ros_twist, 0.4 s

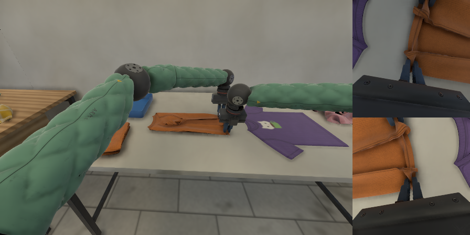R 703 -280 18, 21 -2 -98, -8 -100 0, 8. L 845 -291 18, -17 1 -99, 8 100 0, 8. Base. Camera 151 -9 443, 85 -3 -53, -4 -100 0

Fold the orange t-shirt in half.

right_twist: {linear: {x: 0.000, y: 0.009, z: 0.000}, angular: {x: 0.00, y: 0.00, z: 0.00}}
right_gripper: {position: 0.008}
left_twist: {linear: {x: 0.001, y: 0.008, z: 0.000}, angular: {x: 0.00, y: 0.00, z: 0.00}}
left_gripper: {position: 0.008}
cmd_vel: {linear: {x: 0.000, y: 0.000}, angular: {z: 0.000}}
